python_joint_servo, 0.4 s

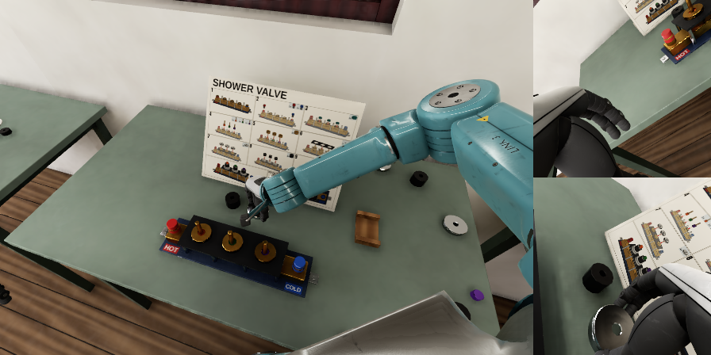R joints 80 32 -117 103 25 -58 98, 471 -123 53, 0 1 -100, 100 9 0, 51, tips 15 13 125, 24 79 125, 6 79 125. L joints 54 99 -81 125 71 -25 7, 341 389 154, 0 0 -100, -90 44 0, 56, tips 15 -11 124, 24 -82 126, 6 -83 125. Torso joints 409. Base. Head -19 50. Camera 111 -25 621, 61 -20 -77, -32 -95 0
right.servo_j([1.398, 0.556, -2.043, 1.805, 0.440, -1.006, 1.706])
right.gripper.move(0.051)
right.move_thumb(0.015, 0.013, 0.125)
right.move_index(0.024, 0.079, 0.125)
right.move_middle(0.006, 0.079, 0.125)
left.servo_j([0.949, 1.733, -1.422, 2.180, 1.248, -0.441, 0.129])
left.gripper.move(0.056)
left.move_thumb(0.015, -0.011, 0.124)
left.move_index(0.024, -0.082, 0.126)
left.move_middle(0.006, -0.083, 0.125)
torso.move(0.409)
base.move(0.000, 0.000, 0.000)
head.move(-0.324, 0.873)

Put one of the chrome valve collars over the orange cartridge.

right.servo_j([1.576, 0.490, -1.979, 1.969, 0.641, -1.156, 1.665])
right.gripper.move(0.036)
right.move_thumb(0.016, 0.029, 0.123)
right.move_index(0.023, 0.070, 0.125)
right.move_middle(0.006, 0.071, 0.123)
left.servo_j([0.950, 1.736, -1.420, 2.181, 1.253, -0.443, 0.125])
left.move_thumb(0.016, -0.011, 0.124)
torso.move(0.408)
